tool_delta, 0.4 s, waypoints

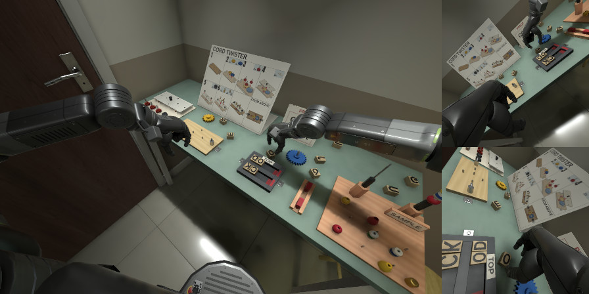R 202 467 440, 0 100 0, -29 0 96, 24, tips 15 20 124, 15 74 125, 6 43 74, -10 40 66, -22 38 59. L -136 381 355, 0 100 0, -68 0 -73, 24, tips 16 -20 124, 16 -73 125, 6 -43 74, -10 -40 66, -21 -39 59. Base. Head 14 45. Camera 525, -1 73 69, 100 1 0

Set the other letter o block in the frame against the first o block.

R501501508500500500499t500500500i500499500m500500500r500500500l500500500 L500501500500500500501t500500500i500500500m500500500r500500500l500500500 B500500500 E499500
